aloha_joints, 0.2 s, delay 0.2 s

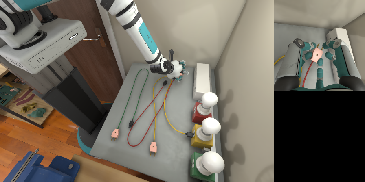R joints -24 73 83 -67 -34 140, 634 396 75, 28 68 -67, 79 -57 -25, 42, tips 0 -29 145, 27 -9 145, 16 21 144, -16 27 145, -28 -12 145. Torso joints 864. Camera 743 -192 633, -40 48 -78, 86 48 -15
[-0.417, 1.267, 1.456, -1.169, -0.590, 2.439, 0.26, 0.000, -0.029, 0.145, 0.027, -0.009, 0.145, 0.016, 0.021, 0.144, -0.016, 0.027, 0.145, -0.028, -0.012, 0.145, 0.864]

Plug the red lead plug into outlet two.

[-0.481, 1.235, 1.554, -0.629, -0.513, 2.199, 0.25, 0.000, -0.029, 0.145, 0.027, -0.009, 0.145, 0.016, 0.021, 0.144, -0.017, 0.023, 0.144, -0.026, -0.009, 0.144, 0.864]
